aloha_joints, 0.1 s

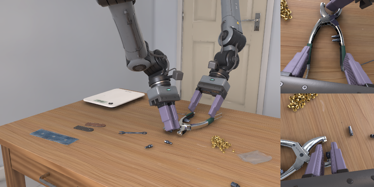R joints 21 20 -116 79 32 -78 -83, 206 -126 25, 44 -29 -85, -29 -94 18, 18. L joints 40 24 -113 69 -17 13 -160, 251 28 36, -21 -65 -73, -95 30 0, 72. Torso joints 646. Base. Camera 525 -923 366, -46 85 -27, 88 47 -1
[0.694, 0.426, -1.967, 1.200, -0.295, 0.227, -2.798, 0.77, 0.367, 0.349, -2.021, 1.386, 0.557, -1.356, -1.456, 0.19, 0.646, 0.000, 0.000, 0.000]

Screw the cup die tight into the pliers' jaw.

[0.683, 0.412, -1.976, 1.175, -0.293, 0.218, -2.806, 0.77, 0.380, 0.365, -2.014, 1.440, 0.552, -1.395, -1.470, 0.19, 0.645, 0.000, 0.000, 0.000]
